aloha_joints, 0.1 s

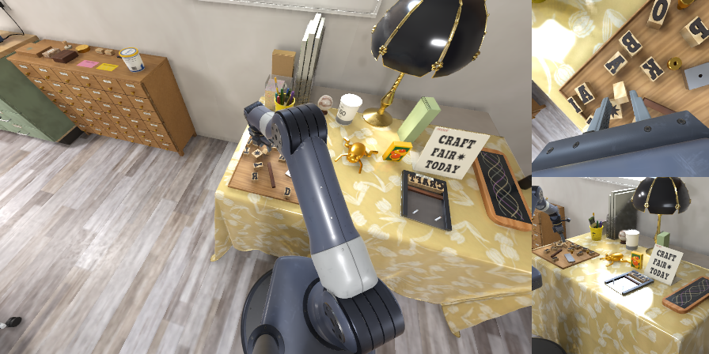R joints -36 67 49 -14 58 68, 609 338 72, 22 -10 -97, -42 -91 0, 36. Torso joints 498. Base. Camera 10 174 751, 54 15 -83, 26 -96 0
[-0.624, 1.171, 0.848, -0.253, 1.009, 1.187, 0.33, 0.498, 0.000, 0.000, 0.000]

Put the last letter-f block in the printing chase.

[-0.620, 1.193, 0.839, -0.254, 0.996, 1.186, 0.33, 0.498, 0.000, 0.000, 0.000]
